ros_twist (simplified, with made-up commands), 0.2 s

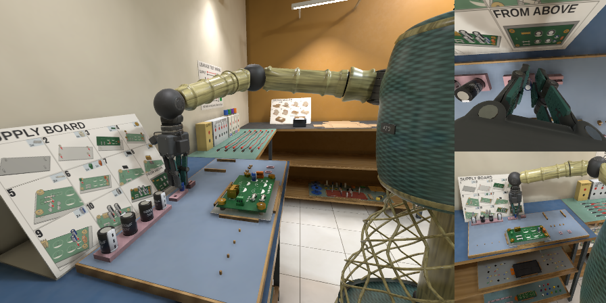R 831 35 62, 0 0 -100, -57 -82 0, 15. Base. Camera 627 648 300, 7 -97 -24, -100 -6 -5

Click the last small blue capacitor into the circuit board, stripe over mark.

twist: {linear: {x: -0.010, y: -0.002, z: 0.103}, angular: {x: 0.00, y: 0.01, z: 0.48}}
gripper: {position: 0.000}
cmd_vel: {linear: {x: 0.000, y: 0.000}, angular: {z: 0.00}}
